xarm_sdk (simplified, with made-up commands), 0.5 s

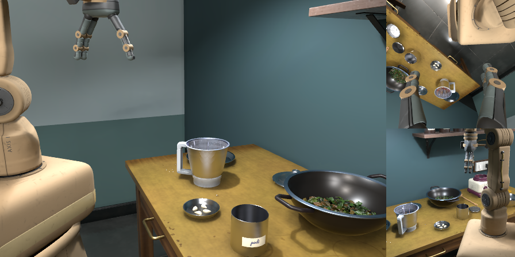R 182 -149 1216, 0 0 -100, 0 100 0, 106, tips 0 -63 122, 10 62 123, -10 62 123. Camera -363 -572 1220, 90 37 -24, 38 -93 0
arm.set_servo_cartesian([182.4, -149.3, 1215.6, -180.0, 0.1, -180.0])
arm.set_gripper_position(850)
arm.move_thumb(0.0, -63.4, 122.3)
arm.move_index(9.7, 62.3, 123.3)
arm.move_middle(-9.7, 62.3, 123.3)

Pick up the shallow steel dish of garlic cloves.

arm.set_servo_cartesian([212.9, -168.7, 1181.8, -179.7, -0.3, -160.5])
